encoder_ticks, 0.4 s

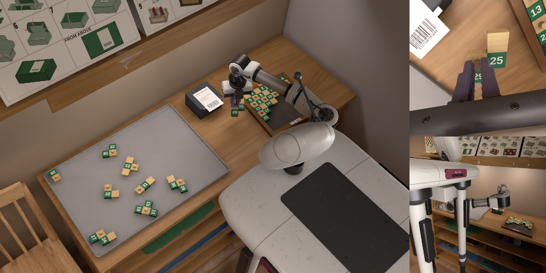R joints 84 103 -84 102 -76 93 46, 662 -263 126, 0 0 -100, -47 -89 0, 11. Torso joints 557. Base. Camera -171 602 1593, 44 -37 -82, -62 -78 3
3005,3218,1092,3203,1182,3108,2574,11,557,0,0,2048

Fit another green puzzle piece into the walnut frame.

3135,3175,1093,3231,1142,3117,2240,0,557,0,0,2048
